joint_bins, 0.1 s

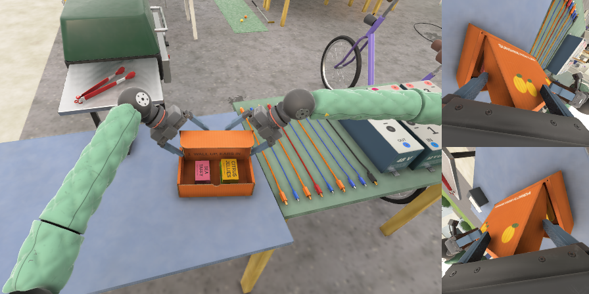R joints 91 59 -89 118 -90 46 -75, 755 -149 171, 37 61 -70, -57 -46 -69, 110. L joints 81 28 -73 81 121 -85 36, 835 -17 170, -37 -60 -71, -15 -71 68, 110. Torso joints 533. Base. Camera 351 241 759, 53 -41 -75, -57 -82 5

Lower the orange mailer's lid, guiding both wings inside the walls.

127 129 127 131 124 127 120 255 125 131 129 132 127 129 117 255 128 128 128 128
